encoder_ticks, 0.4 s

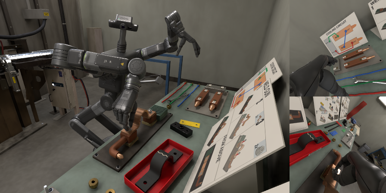R joints 27 116 -19 109 78 -94 109, 334 -601 79, 0 0 -100, -16 -99 0, 5, tips 15 33 124, 16 60 125, 7 45 63, -10 43 56, -22 42 50. L joints 119 3 -59 79 65 -115 66, 502 -45 267, 0 0 -100, -100 0 0, 96, tips 15 12 123, 21 -106 124, 4 -106 125, -13 -107 122, -28 -104 102. Torso joints 182. Base. Camera 538 -1095 437, -25 88 -40, 96 28 1
2352,3366,1828,3286,2936,976,3293,5,15,33,124,16,60,125,7,45,63,-10,43,56,-22,42,50,3398,2077,1378,2948,2783,745,2800,96,15,12,123,21,-106,124,4,-106,125,-13,-107,122,-28,-104,102,182,0,0,2048

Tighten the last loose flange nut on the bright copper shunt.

1973,3481,1996,3021,3276,861,3713,0,17,42,122,17,51,123,7,45,63,-10,43,56,-22,42,50,3397,2077,1378,2950,2784,745,2801,96,15,12,123,21,-106,124,4,-106,125,-13,-107,122,-28,-104,102,182,0,0,2048
